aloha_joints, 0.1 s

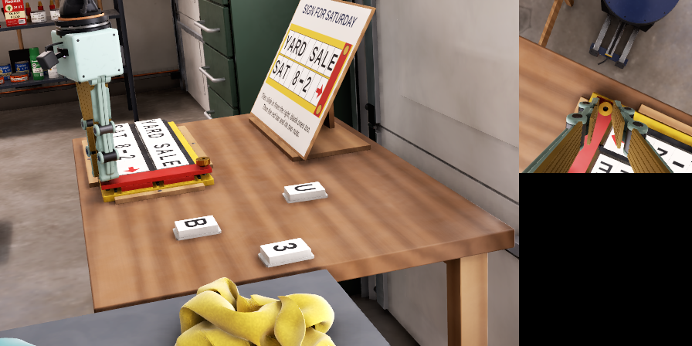R joints -5 37 127 0 16 168, 624 55 61, 0 0 -100, -29 96 0, 25. Torso joints 69. Camera 587 -1341 456, 21 93 -30, 96 -25 -9
[-0.092, 0.644, 2.224, 0.007, 0.273, 2.932, 0.14, 0.069]

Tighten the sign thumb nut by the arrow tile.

[-0.094, 0.644, 2.224, 0.006, 0.273, 2.962, 0.00, 0.069]
